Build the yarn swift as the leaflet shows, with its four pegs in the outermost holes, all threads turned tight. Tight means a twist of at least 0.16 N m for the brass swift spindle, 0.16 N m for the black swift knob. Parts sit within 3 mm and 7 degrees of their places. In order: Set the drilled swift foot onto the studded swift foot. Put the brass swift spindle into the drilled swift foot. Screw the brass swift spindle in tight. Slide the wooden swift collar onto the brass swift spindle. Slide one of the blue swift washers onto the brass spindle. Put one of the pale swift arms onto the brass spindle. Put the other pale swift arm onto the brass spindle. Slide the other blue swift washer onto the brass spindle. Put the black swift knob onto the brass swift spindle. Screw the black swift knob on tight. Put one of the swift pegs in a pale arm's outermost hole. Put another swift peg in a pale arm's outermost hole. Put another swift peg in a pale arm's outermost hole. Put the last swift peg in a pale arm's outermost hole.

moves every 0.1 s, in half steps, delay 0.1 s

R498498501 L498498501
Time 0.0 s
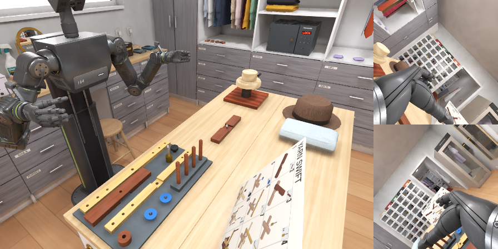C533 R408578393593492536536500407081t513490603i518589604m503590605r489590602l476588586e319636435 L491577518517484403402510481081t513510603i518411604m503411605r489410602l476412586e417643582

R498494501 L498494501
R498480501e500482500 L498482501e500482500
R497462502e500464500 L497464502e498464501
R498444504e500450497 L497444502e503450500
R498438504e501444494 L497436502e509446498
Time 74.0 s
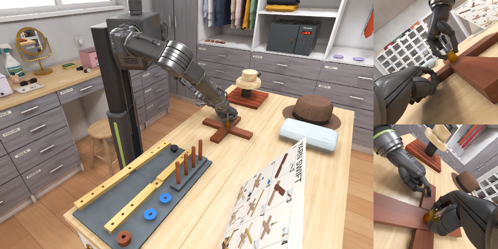C533 R549650479500600500584500554021t513523604i520558605m505557604r492534553l482533548e491556428 L551662504531587461428549550000t528434579i524408602m504467554r492468549l482468546e484623597

R501500503500572500500r500500498l500500498
R502498501500602500500r500500498l500500498e478578497
R500498500500622500500
R502498501501630498500i498491498r500500498l500500498e521558540
R501498503499632497500
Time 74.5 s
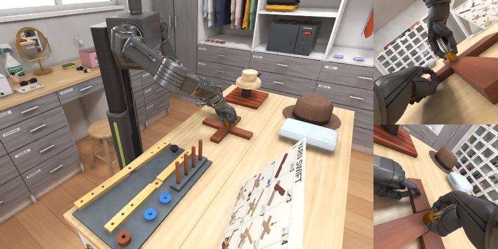C533 R549650479499600500600501494021t512523604i521556605m505556604r492533550l482534545e486568426 L551662503531587461428549550000t528434579i524408602m504467554r492468549l482468546e484622597

R501498506498632499500e567512580 Li499512504
R500500507499630502500t504518494r500501499l500501499e599446608
R501498503497630501500e611404633
R502496501496632499500e596406642
R503496499494632501500e569432636
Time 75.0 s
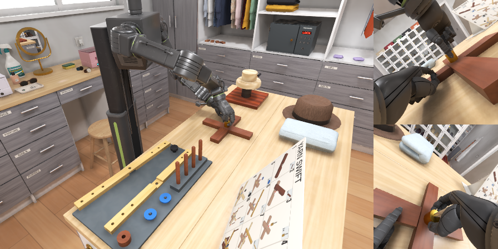C533 R549650479499600502552502414021t511523603i520557605m505557604r492534548l482534543e501566443 L551662504532587461428549550000t528434579i524408602m504467554r492468549l482468546e484622597

R503496499497624501500t506517495r499501499l500501499e546458619
R503496499497610501500e529478598 Li498512503
R503496499498574499500
R503496499498540499500
hold
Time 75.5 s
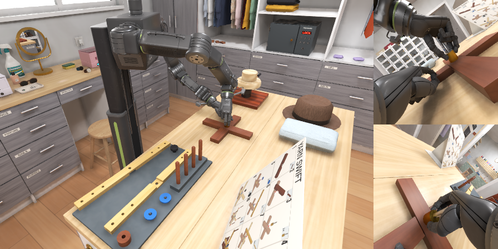C533 R549650479500600500477500403021t512523604i520557605m505557604r491535547l482535542e511557466 L551662504531587461428549550000t528434579i525408602m504467554r492468549l482468546e484623597

hold
hold
R501498498500482500500t504513497i499492498m500495498r500501500e500488500
R501498498500460500500t501504499i499497499m500498499
R499500497500426500500t500499500i500501500m500501500r500499500
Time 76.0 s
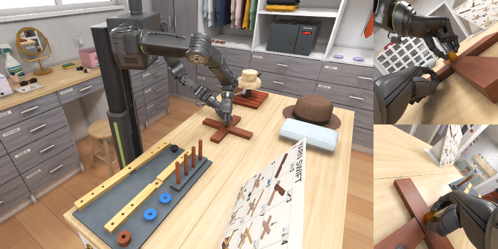C533 R549650479500600500475499403021t512523604i520557605m505556604r491535547l482535542e511557467 L551662504531587461428549550000t528434579i524408602m504467554r492468549l482468546e484622597

R499500497500398500500t499499500i500501500r500499500e487482446 Li498512503
R499500497500378500500t500499500i500502500m500502500e477492418
R498500499502372501500t499499500i500503500m500503500e468500403
R496500499503370499500t499495499i500505500m500506500r500500501l500500501e455510389 Li497512504
R496500499503370499500t500495500m500504501r500500503l500499503e440526379
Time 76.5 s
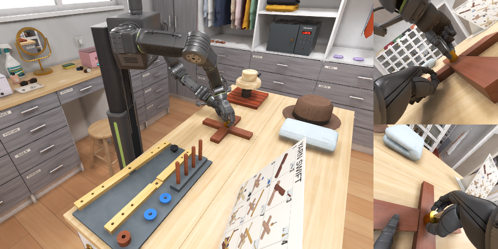C533 R550650479499600500554500416028t512519604i520560605m505559604r491535547l482535542e509553456 L551662504531587461428549550000t528434579i524408602m504467554r492468549l482468546e484622597

R497500501501370498500m500503501r500499503l501498505e423544373
R498498499501368498500r500499506l500499503e413548381
R499500497501368498500l501498503e416536399
R499498494502370497500l501499502e435516428
R499500497502378497500t500501500r500500502l501499502e463486459
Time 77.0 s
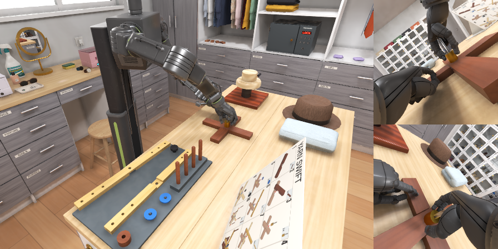C533 R549650479498600499600502498036t512514604i520563605m505563605r492534554l482533547e494560431 L551662504531587461428549550000t528434579i524408602m504467554r492468549l482468546e484622597

R498498499502392497500e493464488
R503496499502428497500r500500501l500500501e510466507 Li499512503
R503496499501464498500l500500501 Le504498498
hold
Rl500500501
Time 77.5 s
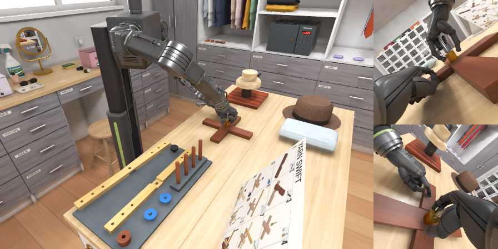C533 R549650479500600499584500554036t513515604i520563605m505563605r492533555l482532549e491556428 L551662504531587461428549550000t528434579i524408602m504467554r492468549l482468546e484622596

hold
Rt500503500i500497500m501497500
Rt500508500i500492500m501491500
Rt500502500i500498500m500499500
Rt501508499i499496500m500496499r500500499l500500499
Rt500502500i500499500m500499499r500501500l500501500
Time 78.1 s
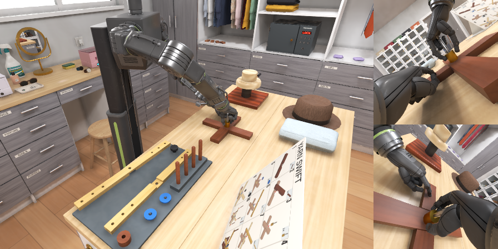C533 R549650479500600499584500555026t513520604i520559606m506558606r492533555l482532550e491555428 L551662504531587461428549550000t528434579i524408602m504467554r492468549l482468546e484622597

Rt500503500i500499500m500499500
Ri500497500m500498500
Rt501510497i499494498m500495498r500500498l501500499 Li499512503
Rt501517495i499490497m499491497l501500498
Rt502517494i499490497
R500498500500502500500t502517495i499490498m499491497r500500498l500500498
R499498502500516500500t502517495m500491497r500500498l500500498
R499500502500538500500r500500498
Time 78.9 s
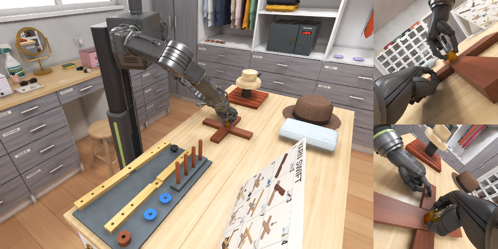C533 R549650479500600500584500554021t513523604i520557605m505557605r492534553l482533548e491556428 L551662504531587461428549550000t528434579i524408602m504467554r492468549l482468546e484622597

R499500502500572500500i498490497r500500498l500500498
R500500500500602500500e478582497 Li498512504
R501498498501622498500t503518494r500500498l500501498
R503498499499630497500e521562540
R502498501499632497500m500492497r500500498l500501498e540548560
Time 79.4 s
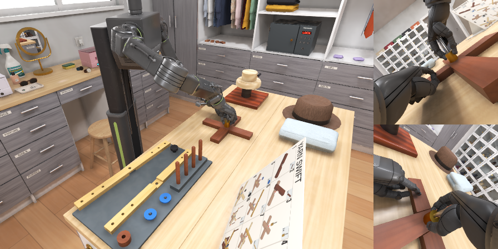C533 R549650479499600500600501494021t513523604i520556605m505556605r492534550l482534545e486569426 L551662504531587461428549550000t528434579i524407602m504467554r492468549l482468546e484622597

R501500503500630500500e567510580
R499502504499630502500e597450607
R502500501497630501500t502519494m500493498r500501499l500501499e608412631
R501498498496630499500e596404642
R502498497496630499500e570434634 Li499513503
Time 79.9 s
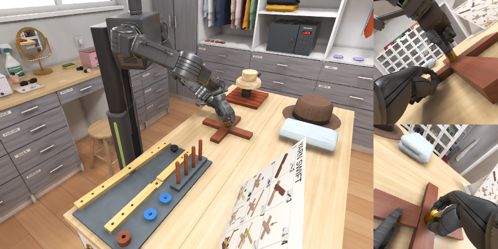C533 R549650479499600501551502414021t512523604i520556605m505557605r492534548l482535543e501567443 L551662504531587461428549550000t528434579i524407602m504467554r492468549l482468546e484622597

R502498497497624501500e548460620
R501498498499610502500m500492497r500501499e528478595
R501498498500574500500
hold
R501498498 Li497513504
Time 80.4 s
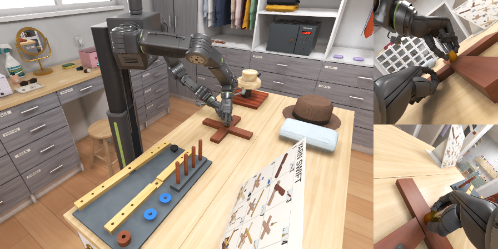C533 R550650479500600500476500403021t512523604i520556605m505556605r492536547l482535543e511557466 L551662504531587461428549550000t528434579i525408602m504467554r492468549l482468546e484622597

hold
hold
R499498497500484500500t503514496i499493498m500494498
R499500497500462500500t501505499i500498499m500498499e501478498
R499500497500426500500t500499500i500501500m500501500e497472479
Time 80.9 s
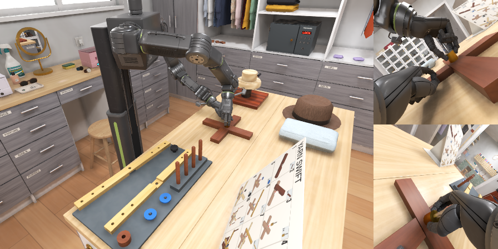C533 R550650479500600500478500402021t512522604i520556605m505556605r492536547l482535543e511557467 L551662504531587461428549550000t528434579i524408602m504467554r492468549l482468546e484622597

R499500497500398500500m500502500e488478449
R498500499500378500500t500499500i500502500m500502500e477494418
R496500499500372500500t499499500i500503500m500503500e469502405
R494500501500370500500t499496499i500506500m500505500r500499501l500499501e456514392 Li497513503
R496498502503368499500t499495499r500498503l501498502e439530378
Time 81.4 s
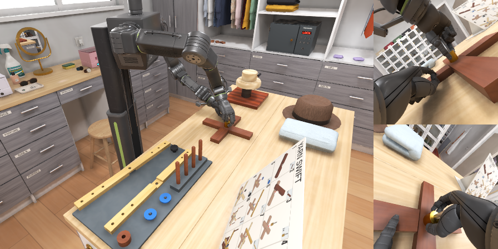C533 R550650479499600500546500411027t513519604i520558605m505559605r492536547l482535543e508554456 L551662504531587461428549550000t528434579i524408602m504467554r492468549l482468546e484622597

R496500502503368499500t500496500r500499505l501497504e421544372
R498498499501368498500t501498500r500499504l500499505e413546381
R498498496501368498500t501500501m500501500l500499503e419534404
R499498497502370497500r500500502l500499502e438506431
R498498499502376497500l500500501e464484460
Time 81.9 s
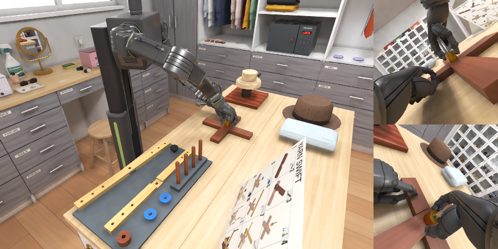C533 R549650479498600499600502497036t513514604i520563605m505563605r492534552l482533548e494561431 L551662503531587461428549550000t528434579i523408602m504467554r492468549l482468546e484622597

R500498500502392497500r500500502l500500501e499466494
R502496501502426497500l500500501 Li499513504
Rr500500502l501500501
hold
Rl500500501
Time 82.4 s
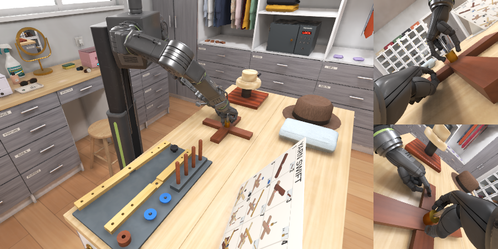C533 R550650479500600500584500555036t513515605i520563605m505564605r492534554l482532549e491555428 L551662504531587461428549550000t528434579i524407602m504467554r492468549l482468546e483622596

hold
Rt500503500i500498500m500498500
Rt500509500i500492500m500492500
Rt500504500i500496501m500496501
Rt500507499i500498500m500497500l501501499
Rt501513497i499495499m500495498r500500498l501501498
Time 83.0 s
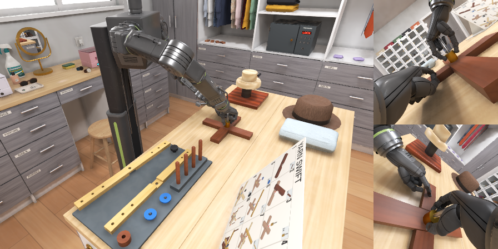C533 R550650479500600500584500555026t513520605i520559606m505559606r492534555l482532550e491555428 L551662504531587461428549550000t528434579i524407602m504467554r492468549l482468546e483622596

Rt502520494i499491497m500491496
R499498502500502500500r500500497l500500498
R499498502500516500500t502518494i499490497l500500498
R499498502500538500500i499491498r500500498
R499498502500572500500m499492498r500500498l500500498
R502498501500602500500r500500498e479578496
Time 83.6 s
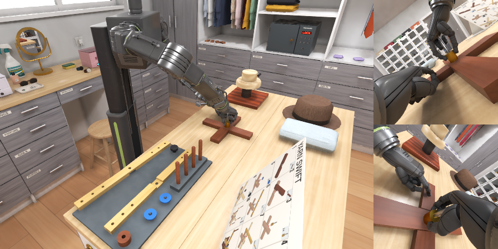C533 R549650479500600500588500547021t512523604i520557605m506557604r492534552l482533547e489558427 L551662504531587461428549550000t528434579i524408602m504467554r492468549l482468546e483622596

R502498501500622500500
R502498501498630499500r499500498l500501498e522558539
R502498501498632499500e540550560
R501498503498632499500e565512579 Li499514503
R499500504500632500500t503519494m500494498r500501499l500501499e594452605
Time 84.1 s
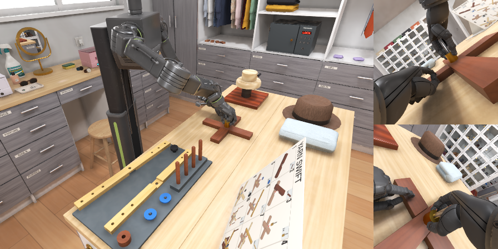C533 R549650479499600500594501465021t512522604i520556605m505556605r492534549l482534544e489572430 L551662504531587461428549550000t528434579i524408602m504467554r492468549l482468546e484622597

R501498503497632501500e605416629
R502496501496632499500e592408640
R503496499494630501500e569432636
R501496498496624499500t504518495r500501499l500500499e546456619
R503496499497610501500e529478598
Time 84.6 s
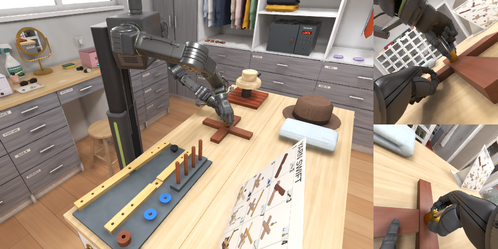C533 R549650479500600501524501403021t511523604i520557605m505556605r492535548l482535543e508560455 L551662504531587461428549550000t528434579i525408602m504467554r492468549l482468546e484622596

R503496499498574499500 Li497514504
R503496499500538500500
hold
R501496498500504500500
Rt505518494m500492497r500501499
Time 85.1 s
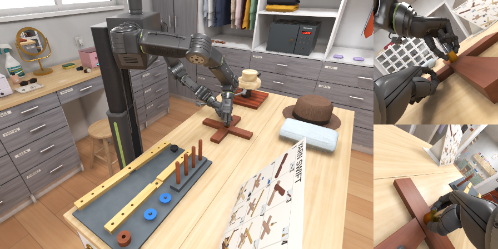C533 R550650479500600500474500403021t511523604i520557605m505557605r492535547l482535543e511558467 L551662504531587461428549550000t528434579i524408602m504467554r492468549l482468546e484622597

R501498498498498499500t504514496i498493498m500494498r500501500
R499498497498482499500t501505499i499498499m500498499r499500500
R499498497500462500500t500499500i500501500m500501500r500499500e501478496
R499498497500428500500i501501500m500502500e497474476 Li498513504
R499500497500398500500t499499500i501502500m500502500e487486444
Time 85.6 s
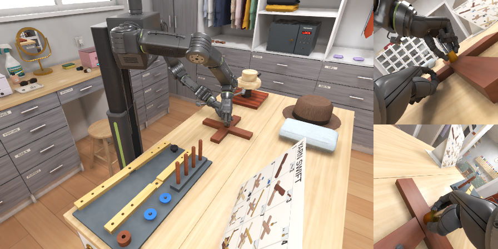C533 R550650479500600500482500402023t512522604i520558605m505557605r491536547l481535542e511556467 L551662504531587461428549550000t528434579i524408602m504467554r492468549l482468546e484622597

R498500499500380500500t499499500i500503500m500503500e478494421
R496500499503372499500t499495499i500506500m500505500r500500501l500500501e469498405
R496500499503370499500t500494499i500504500r500500503l500499503e456508392 Li497514504
R497500501503368499500r500499503e439530378
R497500501501368498500t501498500r500499506l501498505e425540377
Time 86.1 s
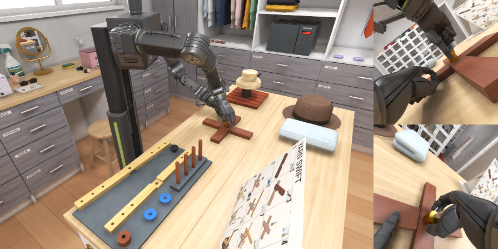C533 R550650479499600500562500421034t512516604i520563605m505562605r492535548l481535543e507554451 L551662504531587461428549550000t528434579i524408602m504467554r492468549l482468546e484622597

R498500499501368498500i499500500r500499504l501499502e412546380
R497500498499370497500e419534404 Li498513503
R498498496499370497500r500500502l500500501e438508431
R499498497501378498500l500500502e464484460
R501498498504392498500r500500502
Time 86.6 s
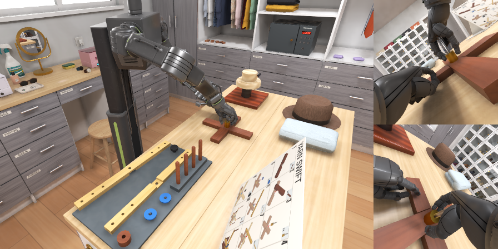C533 R549650479499600499600501507036t512514604i520563605m505563605r492534553l482533547e491561429 L551662503531587461428549550000t528434579i524408602m504467554r492468549l482468546e484622597

R503498499504428498500e510466507
R503496499502462497500l500500501
hold
Li498512503
hold
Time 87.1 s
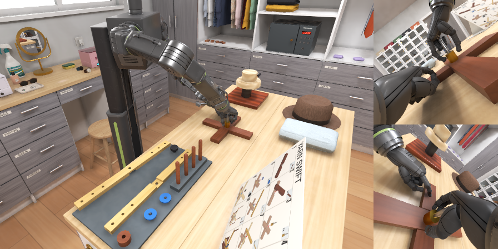C533 R549650479500600500583500555036t513514604i520563605m505563605r492534555l482533549e491555428 L551662504531586461428549550000t528434579i524408602m504467554r492468549l482468546e484622597

Rt500502500i500498500m500498500
Rt500508500i500492500m500492500
Rt500507500i500494500m500494500
Ri500498500m500498500
Rt501510498i500496499m500497498r500500498l501500498
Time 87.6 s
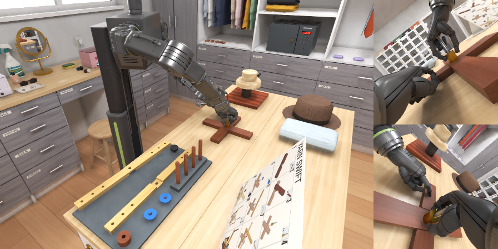C533 R549650478500600500583500555025t513520604i520558605m505558605r492534555l482533550e491555428 L551662504531587461428549550000t528434579i524408602m504467554r492468549l482468546e484622597

Rt502516495i499493498m500494497
R499498502500504500500m500493497r500500497 Li499512504
R501498503500518500500t501516496i499490498m500492498l501500498
R499498504500538500500t501515496r500500498
R499498502500572500500t502516495m500492498r500500498l500500498e470566483
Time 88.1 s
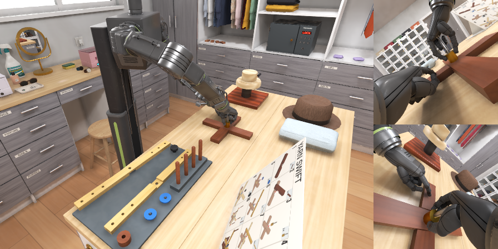C533 R549650479500600500586500550021t512523604i520557605m505557604r492534552l483533547e490557427 L551662504531587461428549550000t528434579i524407602m504467554r492468549l482468546e484622597

R500498500500602500500t503517495r500500498l500500498
R500498500500622500500t504517495r500500498e500572519
R502498501501630498500
R502498501499632497500t504517495r500500498l500501498e541548561
R501500503498632499500e565512579
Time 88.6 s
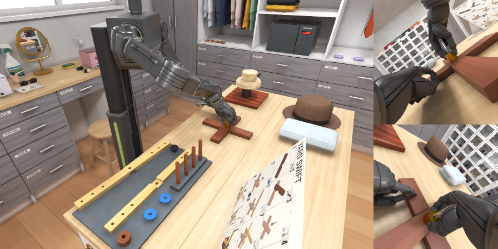C533 R549650479499600501597501475021t512522604i520556605m505556604r492534550l482533545e487571428 L551662504531587461428549550000t528434579i524407602m504467554r492468549l482468546e484622597

R499500504499630502500e596454606
R501500503497630501500e605414629
R500498500496632499500r499501499l500501500e594410641
R501498498496632499500e570432637 Li499512503
R501498498497624501500e548460620
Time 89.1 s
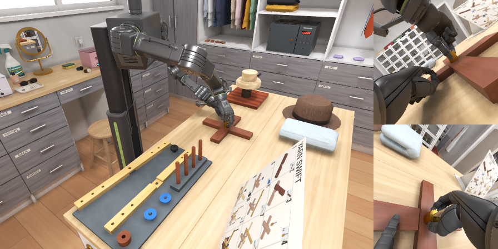C533 R549650479500600501534501406021t512523604i520557605m505556604r492534548l482534543e505563449 L551662504531586461428549550000t528434579i524408602m504467554r492468549l482468546e484622597

R501498498497610501500e528480595
R503496499498574499500 Li497512503
R501496498500538500500t505518495r500501499
R501498498500514500500
hold
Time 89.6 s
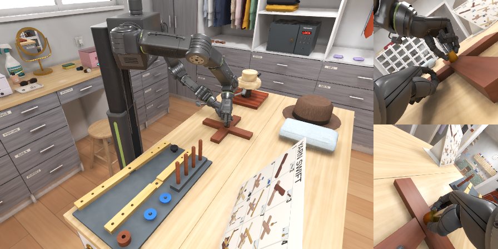C533 R549650479500600500474500403021t512523604i520557605m505556605r491535547l482535543e511558466 L551662504531587461428549550000t528434579i524408602m504467554r492468549l482468546e484622597

Li498512503
R501498498500496500500t503513496i499494498m500495498r500501500
R501498498500482500500t501504499i499498499m500498499r500501500e502488504
R499498497500462500500t500499500i500501500m500501500r500499500
R501500496500428500500t500499500i500501500m500501500r500499500e497474479 Li498513504
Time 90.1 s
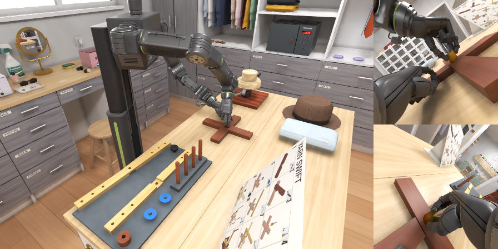C533 R550650479500600500479500402022t513522604i520557605m505557605r491536547l482535543e511557467 L551662504531587461428549550000t528434579i524408602m504467554r492468549l482468546e484622597

R499500497500398500500t500498500i500502500m500502500e487482446
R498500499500378500500t500498500i500503500m500503500e478492421
R496500499501372498500t499495500i500505500m500506500r500500501l500500501e469498405
R497500501501370498500t499495500l500499503e456510392
R497500501503370499500r500499505e439530378
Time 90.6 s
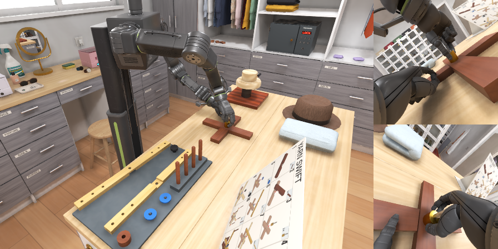C533 R550650478500600500554500416032t513517604i520562605m505561605r492535548l482535544e508554456 L551662504531587461428549550000t528434579i524408602m504467554r492468549l482468546e484622597

R499500502501368498500t500499500r500499504l501498503e421542372
R498498499501368498500l501499503e412546380
R498498496499368497500r500500502l501499503e418536403
R498498496499370497500r500500502l500500501e438506431
R499498497501378498500l500500502e466484461
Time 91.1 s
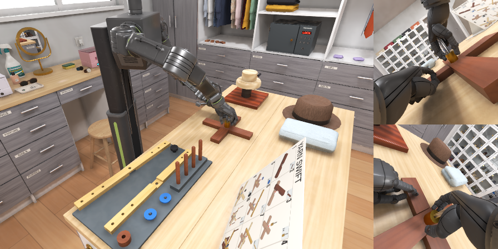C533 R549650479499600499600501498036t512515604i520563605m505564605r492534553l482533548e494561431 L551662503531587461428549550000t528434579i524408602m504467554r492468549l482468546e484622597

R500498500504392498500r500500502
R503496499504426498500e512462508 Li498512503
hold
hold
hold
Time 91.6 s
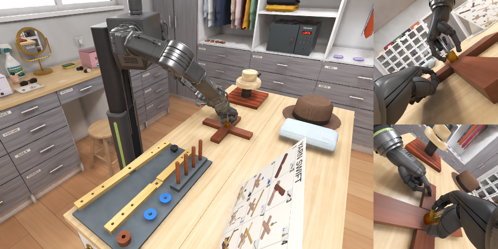C533 R549650478500600500584500555036t512515604i520563605m505564605r492534555l482533550e491556428 L551662504531587461428549550000t528434579i524408602m504467554r492468549l482468546e484622597

hold
Rt500503500i500498500m500498500
Rt500509500i500492500m500492500 Li499512504
Rt500504500i500496500m500496500
Rt500506499i499497500l500500499
Rt501511497i499495499m500496499r500500498l500500498
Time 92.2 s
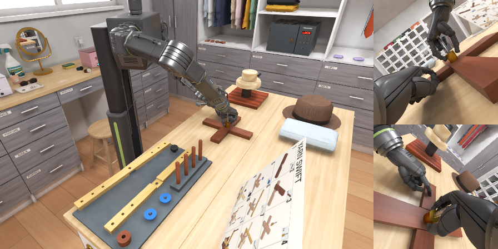C533 R549650478500600500584500555025t513521605i520559605m505558605r492534555l482533550e491555428 L551662504531587461428549550000t528434579i524408602m504467554r492468549l482468546e484622597

Rt501512497l501500498
R499500502500502500500t501508498i500496499m500497499r500500497l501500498 Li498512503
R499500502500516500500t501509498i499495499m500497499l501501498
R498500503500538500500t501510498i499494499r500500498
R499500502500572500500t502512497i499493498m500495498r500500498l500500498e469568482
R500498500500602500500t503513496i499493498m500494498r500500498l500500498
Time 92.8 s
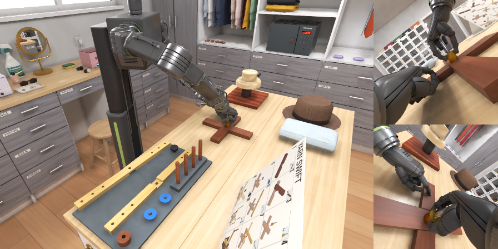C533 R549650479500600500586500551023t512523604i520558605m505557605r492534552l483533547e489559426 L551662504531587461428549550000t528434579i524408602m504467554r492468549l482468546e484622597

R502498501498622499500t504515496i499492498m500493498r500500498e500570519
R502498501498630499500t503517495i499491498m500493498r500500498l500500498
R502498501498632499500t503518495i499490498m499493498r500501498l500501498e540550560
R501500503498632499500i499491498e562516577
R499500504498630499500t503519494e594456605
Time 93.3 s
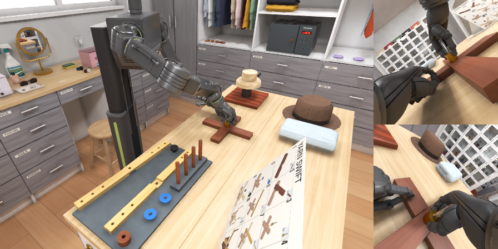C533 R549650478499600500594501465021t512522604i520557605m505556604r492534549l482534544e489573430 L551662504531587461428549550000t528434579i524408602m504467554r492468549l482468546e484622597

R501500503497630501500e606414630
R501498498496632499500r499501499l500501499e594410638
R502498497496632499500e570434634 Li499512503
R502498497496624499500e546458619
R502498497497610501500e528478595
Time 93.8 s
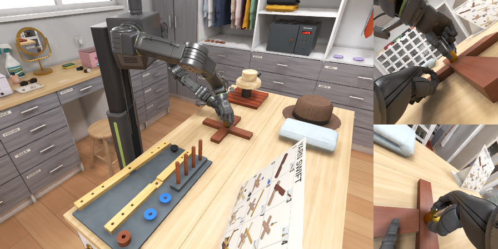C533 R549650479500600501524501403021t512523604i520557605m505556604r491535547l482535543e508560455 L551662504531587461428549550000t528434579i525407602m504467554r492468549l482468546e484622597

R501496498498574499500
R501498498500538500500
R501498498500514500500
hold
Li497512504
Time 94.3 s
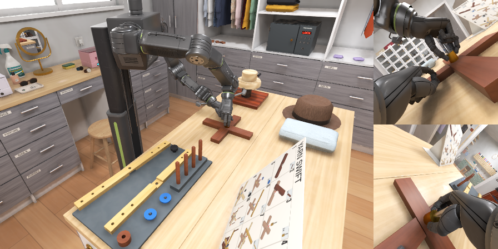C533 R550650479500600500474500403021t511523604i520557605m504556605r491535547l482535542e511558467 L551662504531587461428549550000t528434579i525408602m504467554r492468549l482468546e484622597

R499498497500496500500t504514496i499493498m500495498r500501500
R499498497500482500500t501505499i500498499m500498499e502490501
R499498497500462500500t500499500i500501500m500501500r500499500
R499500497500428500500i500501500m500502500r500499500 Li498513504
R498500496500398500500t499499500i500502500m500502500e490482450
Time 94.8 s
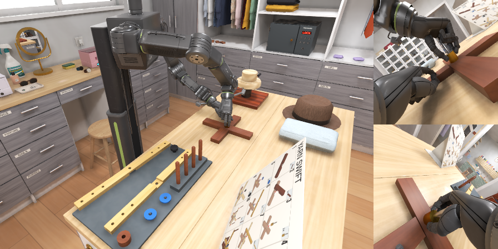C533 R550650479500600500482500402023t512522604i520557605m504557605r491536547l482535542e511557466 L551662504531587461428549550000t528434579i524407602m504467554r492468549l482468546e484622597

R497500498500378500500t499499500i500503500m500503500e478490421
R496500499500372500500t499495499i500506500m500505500r500500501l500500501e469500405 Li497512503
R497500501503370499500t500495499i500504500r500499503l500499503e456516392 Li497512503
R496500502503370499500t501495500m501503500l501497504e439532378
R498500503501370498500t501498500r500499506l500499503e421546372 Li498513503
